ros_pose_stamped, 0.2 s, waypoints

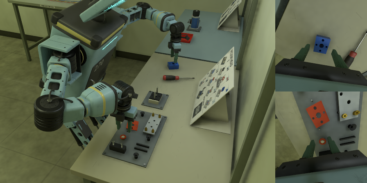R 345 -285 57, 0 2 -100, 100 -1 0, 43. L 397 446 70, -1 0 -100, 47 -88 0, 74. Base. Camera 694 -1068 856, -28 77 -57, 94 35 1
right_pose: {position: {x: 0.3452, y: -0.2847, z: 0.0574}, orientation: {x: -0.710, y: -0.704, z: -0.008, w: 0.006}}
right_gripper: {position: 0.0428}
left_pose: {position: {x: 0.3966, y: 0.4456, z: 0.0704}, orientation: {x: 0.970, y: 0.245, z: -0.003, w: 0.001}}
left_gripper: {position: 0.0740}
base: {forward: 0.0000, left: 0.0000, turn_left: 0.000}

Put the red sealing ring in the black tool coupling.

right_pose: {position: {x: 0.3450, y: -0.2847, z: 0.0574}, orientation: {x: -0.710, y: -0.704, z: -0.007, w: 0.006}}
left_pose: {position: {x: 0.3964, y: 0.4455, z: 0.0702}, orientation: {x: 0.970, y: 0.244, z: -0.003, w: 0.001}}
base: {forward: 0.0001, left: 0.0000, turn_left: 0.000}
